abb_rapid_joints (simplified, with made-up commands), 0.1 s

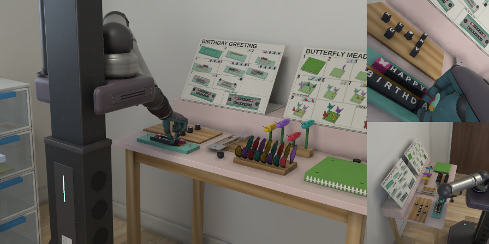R joints -44 86 -30 136 4 -74 49, 370 2 37, 15 -1 -99, 99 -1 15, 3, tips 15 33 124, 16 57 125, 7 45 62, -10 42 57, -22 41 51. Torso joints 771. Base. Camera -1005 -1055 589, 77 57 -27, 60 -80 2
MoveAbsJ [-43.6,85.9,-30.3,136.3,3.9,-73.7,48.8], v10, fine, tool0;
g_MoveTo 2.9;
Set_thumb [15.3,33.4,124.0];
Set_index [15.9,57.4,125.3];
Set_middle [6.8,45.1,62.4];
Set_ring [-9.8,42.3,56.6];
Set_little [-22.0,41.4,51.5];
Set_torso [770.8];
Set_base [0.0,0.0,0.0];

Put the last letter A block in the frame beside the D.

MoveAbsJ [-43.7,86.5,-29.6,136.1,4.8,-74.0,48.6], v30, fine, tool0;
g_MoveTo 0.0;
Set_thumb [16.0,44.6,120.5];
Set_index [17.4,46.5,121.4];
Set_middle [6.8,45.1,62.3];
Set_ring [-9.9,42.5,56.4];
Set_little [-21.5,41.0,51.7];
Set_base [-0.1,-0.2,0.0];
